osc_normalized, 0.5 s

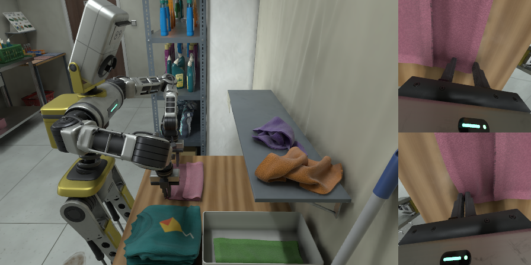R 303 -73 846, 0 14 -99, 100 0 0, 5. L 299 148 847, 0 -10 -99, -100 0 0, 38. Base. Camera 462 -931 1559, -3 89 -45, 100 3 -1

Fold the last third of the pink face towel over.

[0.000, 0.000, 0.000, 0.000, 0.000, 0.000, 0.88, 0.014, -0.001, -0.006, -0.003, 0.001, -0.001, 0.47, 0.000, 0.000, 0.000]
